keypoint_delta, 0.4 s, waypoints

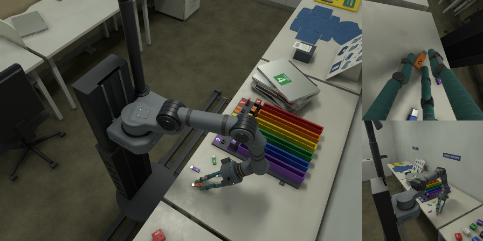R 96 1167 514, -80 61 -2, -61 -80 -1, 34. Base. Camera 1192, 0 79 61, 100 0 0

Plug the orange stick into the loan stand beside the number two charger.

R500503501479473499521527499 B500500500
